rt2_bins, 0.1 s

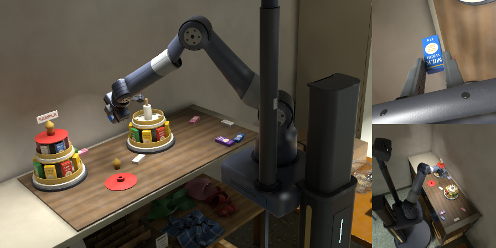R 607 342 184, 71 -6 -70, -70 -12 -70, 27. Base. Camera -922 1008 890, 76 -50 -42, -57 -82 -6

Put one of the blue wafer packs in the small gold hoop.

0 131 116 134 148 131 107 204 128 128 128
